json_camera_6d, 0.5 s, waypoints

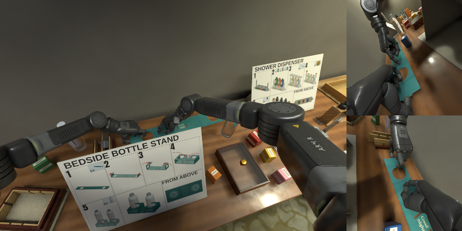R -11 93 772, 6 82 57, -86 -24 44, 0, tips 33 78 94, 30 108 122, 5 40 64, -10 38 59, -22 38 54. L -182 119 767, 10 61 78, -93 33 -14, 31, tips 16 -14 108, 16 -77 107, 6 -44 75, -10 -40 66, -21 -39 60. Base. Camera 671, 0 -65 -76
{"right": {"position": [-0.011, 0.093, 0.772], "rotation": [-0.500, 0.520, -0.693, -0.864, -0.244, 0.440], "gripper": 0.000, "thumb": [0.033, 0.078, 0.094], "index": [0.030, 0.108, 0.122], "middle": [0.005, 0.040, 0.064], "ring": [-0.010, 0.038, 0.059], "little": [-0.022, 0.038, 0.054]}, "left": {"position": [-0.182, 0.119, 0.767], "rotation": [0.345, 0.718, -0.605, -0.933, 0.334, -0.137], "gripper": 0.031, "thumb": [0.016, -0.014, 0.108], "index": [0.016, -0.077, 0.107], "middle": [0.006, -0.044, 0.075], "ring": [-0.010, -0.040, 0.066], "little": [-0.021, -0.039, 0.060]}, "base": [0.000, 0.000, 0.000]}

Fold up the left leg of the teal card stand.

{"right": {"position": [-0.009, 0.103, 0.776], "rotation": [-0.504, 0.521, -0.688, -0.858, -0.211, 0.469], "gripper": 0.000, "thumb": [0.033, 0.079, 0.094], "index": [0.027, 0.110, 0.122], "middle": [0.005, 0.040, 0.065], "ring": [-0.010, 0.038, 0.058], "little": [-0.022, 0.038, 0.054]}, "left": {"position": [-0.160, 0.072, 0.724], "rotation": [0.347, 0.719, -0.602, -0.915, 0.399, -0.051], "gripper": 0.026, "thumb": [0.015, -0.018, 0.106], "index": [0.016, -0.078, 0.107], "middle": [0.006, -0.044, 0.074], "ring": [-0.010, -0.040, 0.067], "little": [-0.021, -0.039, 0.059]}, "base": [0.000, 0.000, 0.000]}
